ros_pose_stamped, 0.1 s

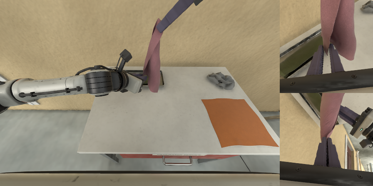R 504 -67 1202, 41 49 -77, -81 58 -6, 2. L 516 -11 978, 68 -45 -58, -55 -83 0, 16. Base. Head 0 52. Camera 145 0 1332, 62 0 -79, 0 -100 0
right_pose: {position: {x: 0.5036, y: -0.0673, z: 1.2018}, orientation: {x: -0.439, y: 0.832, z: 0.129, w: 0.313}}
right_gripper: {position: 0.0020}
left_pose: {position: {x: 0.5156, y: -0.0111, z: 0.9780}, orientation: {x: 0.850, y: -0.257, z: 0.440, w: 0.132}}
left_gripper: {position: 0.0160}
base: {forward: 0.0000, left: 0.0000, turn_left: 0.000}
head: {pan: 0.002, tilt: 0.907}

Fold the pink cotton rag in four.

right_pose: {position: {x: 0.5036, y: -0.0674, z: 1.2018}, orientation: {x: -0.440, y: 0.832, z: 0.129, w: 0.313}}
right_gripper: {position: 0.0000}
left_pose: {position: {x: 0.5154, y: -0.0109, z: 0.9780}, orientation: {x: 0.850, y: -0.257, z: 0.440, w: 0.132}}
left_gripper: {position: 0.0080}
head: {pan: 0.002, tilt: 0.908}
